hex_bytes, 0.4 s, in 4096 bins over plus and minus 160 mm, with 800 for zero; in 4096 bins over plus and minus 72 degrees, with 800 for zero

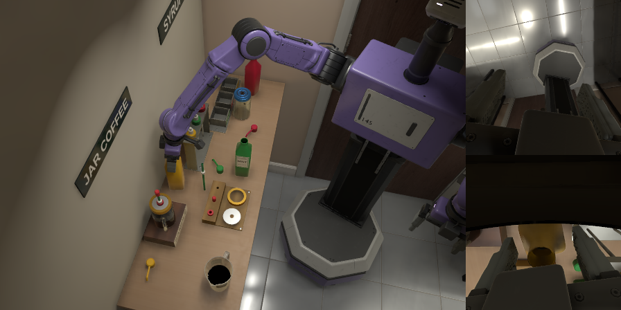R -193 1112 748, -13 99 1, 5 0 100, 73. L 504 870 367, 0 100 0, -82 0 57, 94. Base. Camera 1280, 1 82 57, 100 -1 0

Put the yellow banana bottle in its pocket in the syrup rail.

7D680294B800800800393800800800800800800000800800800
